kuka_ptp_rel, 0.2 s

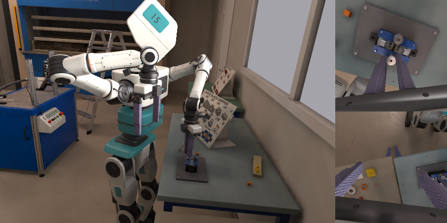R joints 17 117 11 121 -52 99 -147, 284 -370 326, 0 0 -100, 0 100 0, 128. L joints 117 -11 -122 90 -58 58 131, 368 -90 91, 0 1 -100, 73 -68 0, 20. Torso joints 405. Base. Camera 683 -1097 678, -38 86 -33, 91 42 6

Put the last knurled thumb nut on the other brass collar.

R: PTP_REL {A1 -0.06, A2 0.02, A3 0.03, A4 -0.02, A5 0.01, A6 -0.02, A7 -0.01}
L: PTP_REL {A1 -0.10, A2 0.35, A3 -0.05, A4 0.33, A5 -0.10, A6 -0.39, A7 -0.05}
L: GRIP(0.0)
